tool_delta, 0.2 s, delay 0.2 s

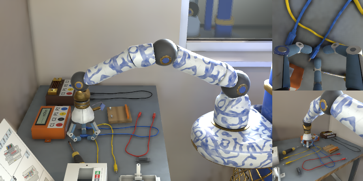R -199 833 1265, 0 100 0, 14 0 -99, 30, tips 0 -24 133, 20 12 133, -20 12 133. Base. Camera 833, 0 44 90, 100 -1 0

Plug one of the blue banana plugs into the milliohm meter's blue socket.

R508500509500500500501t500500500i501500500m500500500
